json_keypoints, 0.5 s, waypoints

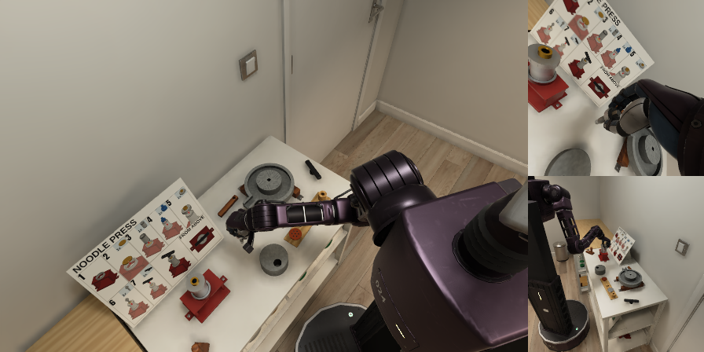R 327 -370 231, -1 -1 -100, 68 -74 0, 18, tips 13 23 104, 20 54 105, 5 54 105, -9 35 47, -18 35 43. Base. Camera 315 74 1097, -11 -59 -80, -96 27 -7
{"arm": {"points": [327.6, -368.7, 351.4, 313.9, -355.7, 231.3, 339.9, -384.0, 231.5], "thumb": [12.9, 22.8, 104.5], "index": [19.9, 53.6, 105.1], "middle": [4.9, 53.9, 105.3], "ring": [-8.8, 35.1, 47.4], "little": [-18.2, 34.9, 42.6]}, "base": [0.0, 0.0, 0.000]}

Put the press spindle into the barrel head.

{"arm": {"points": [433.5, -319.7, 375.6, 421.3, -320.8, 255.6, 445.0, -317.4, 255.6], "thumb": [14.0, 41.7, 98.5], "index": [18.1, 45.0, 102.3], "middle": [4.7, 44.0, 101.4], "ring": [-9.0, 35.3, 47.2], "little": [-17.6, 34.1, 43.3]}}
